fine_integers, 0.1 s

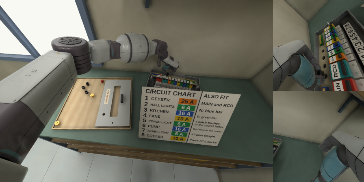R 470 -548 409, 0 0 -100, 87 -49 0, 119, tips 21 -14 152, 30 130 154, 6 130 155. L 817 -208 76, 20 1 -98, -7 100 0, 6, tips 22 -39 153, 24 -75 154, 9 -56 78. Base. Head 3 52. Camera 197 3 624, 62 3 -79, 5 -100 0
47045,-54767,40871,-27146,-15795,5,11900,2131,-1359,15191,2993,12959,15360,577,13027,15451,81730,-20760,7597,-959,29395,119,619,2209,-3908,15301,2374,-7534,15442,859,-5601,7838,0,0,0,513,9029

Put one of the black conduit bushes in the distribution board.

47008,-54728,40931,-27155,-15821,9,11900,2125,-1353,15192,2996,12954,15362,572,13023,15453,81835,-20554,7100,-957,29308,121,0,2409,-5208,14901,2574,-6434,15042,857,-5525,7853,1,16,0,507,9029
